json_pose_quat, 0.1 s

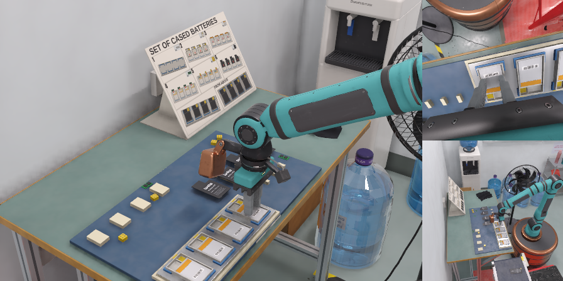R 502 8 50, 0 0 -100, 1 100 0, 27. Camera 34 904 863, 47 -71 -53, -84 -55 0
{"arm": {"position": [0.502, 0.008, 0.050], "rotation": [0.001, 0.004, 1.000, 0.001], "gripper": 0.027}}

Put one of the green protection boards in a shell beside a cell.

{"arm": {"position": [0.506, -0.014, 0.063], "rotation": [0.001, -0.062, 0.998, 0.001], "gripper": 0.025}}
